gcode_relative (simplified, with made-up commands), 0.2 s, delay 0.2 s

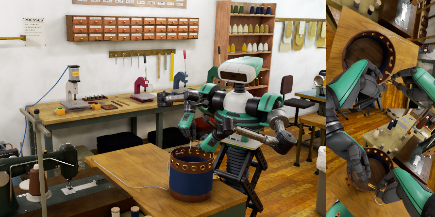R 467 -21 1105, -29 19 -94, 96 -2 -30, 0, tips 15 36 124, 16 55 126, 6 45 63, -10 43 56, -22 42 51. L 484 36 1105, -58 -76 -28, -57 14 81, 7, tips 15 -31 124, 16 -63 125, 7 -43 73, -10 -40 65, -22 -40 59. Base. Camera 1875 933 1708, -75 -61 -25, -64 77 2

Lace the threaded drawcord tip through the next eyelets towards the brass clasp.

T1 G91 G1 X6.7 Y5.4 Z-5.9 A0.5 B1.8 C11.5 S0.0
T2 G91 G1 X-17.8 Y3.0 Z6.9 A-3.8 B5.7 C4.1 S7.4
T2 M100 (little) 0.9 1.1 0.5
